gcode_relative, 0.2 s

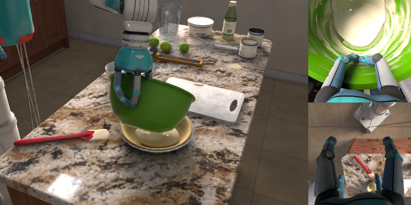R 352 44 231, 0 0 -100, 0 100 0, 126, tips 0 -73 123, 72 0 123, 0 72 123, -72 0 123. L 651 384 206, 23 -16 -96, 11 98 -14, 0, tips 0 6 118, 8 0 121, 0 -7 122, -8 0 122. Camera 1230 194 598, -77 33 -54, 38 93 3

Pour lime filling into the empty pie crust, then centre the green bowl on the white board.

T2 G91 G1 X-11.6 Y16.1 Z-11.8 A5.4 B5.5 C-0.6 S0.0
